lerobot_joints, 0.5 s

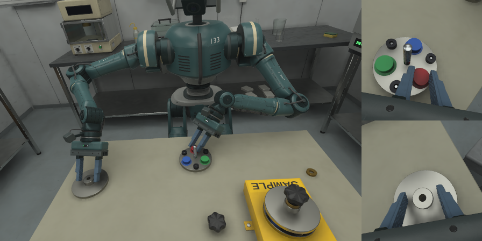R joints 34 78 -48 112 -136 52 52, 504 -408 32, 65 -8 -76, -13 -99 0, 52. L joints 44 29 -71 127 -151 68 35, 379 -42 30, 43 -56 -70, -79 -62 1, 26. Torso joints 373. Base. Camera 952 -55 552, -82 -5 -57, 0 100 -8
{"right_j1.pos": 33.5, "right_j2.pos": 77.5, "right_j3.pos": -47.7, "right_j4.pos": 112.1, "right_j5.pos": -136.1, "right_j6.pos": 51.9, "right_j7.pos": 52.0, "right_grip.pos": 48, "left_j1.pos": 44.2, "left_j2.pos": 29.2, "left_j3.pos": -71.4, "left_j4.pos": 126.7, "left_j5.pos": -150.5, "left_j6.pos": 68.2, "left_j7.pos": 34.7, "left_grip.pos": 24, "t1.pos": 373.1, "forward.pos": 0.0, "left.pos": 0.0, "turn_left.pos": 0.0}

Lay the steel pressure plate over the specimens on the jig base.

{"right_j1.pos": 33.1, "right_j2.pos": 77.3, "right_j3.pos": -47.9, "right_j4.pos": 111.9, "right_j5.pos": -136.8, "right_j6.pos": 51.6, "right_j7.pos": 52.4, "right_grip.pos": 22, "left_j1.pos": 44.3, "left_j2.pos": 29.3, "left_j3.pos": -71.3, "left_j4.pos": 126.7, "left_j5.pos": -150.5, "left_j6.pos": 68.2, "left_j7.pos": 34.7, "left_grip.pos": 21, "t1.pos": 373.1, "forward.pos": -0.1, "left.pos": -0.1, "turn_left.pos": 0.0}
